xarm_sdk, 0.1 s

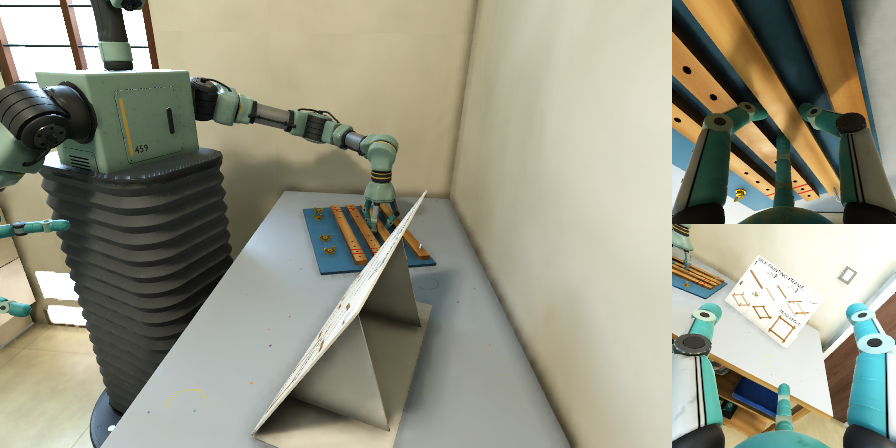R 295 -396 244, 86 50 -7, 50 -86 -4, 142, tips 0 -82 147, 71 41 147, -71 41 147. L 548 387 24, 0 0 -100, 80 60 0, 40, tips 0 28 148, 24 -15 147, -24 -15 147. Base. Camera 893 -623 500, -40 82 -41, 90 44 1
right.set_servo_cartesian([294.8, -395.8, 243.7, -149.7, -85.3, 0.1])
right.set_gripper_position(850)
right.move_thumb(0.0, -81.8, 146.7)
right.move_index(70.7, 40.8, 146.7)
right.move_middle(-70.7, 40.8, 146.7)
left.set_servo_cartesian([548.0, 386.8, 23.7, 179.9, 0.1, 126.7])
left.set_gripper_position(239)
left.move_thumb(0.0, 27.8, 147.9)
left.move_index(23.9, -14.8, 147.2)
left.move_middle(-23.9, -14.8, 147.3)
base.move(0.0, 0.0, 0.0)

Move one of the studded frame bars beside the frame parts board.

right.set_servo_cartesian([294.9, -395.7, 243.7, -149.8, -85.3, 0.1])
left.set_servo_cartesian([547.7, 386.7, 23.2, 180.0, 0.0, 126.7])
left.set_gripper_position(163)
left.move_thumb(0.0, 19.4, 142.9)
left.move_index(14.6, -8.3, 141.7)
left.move_middle(-14.5, -8.3, 141.7)
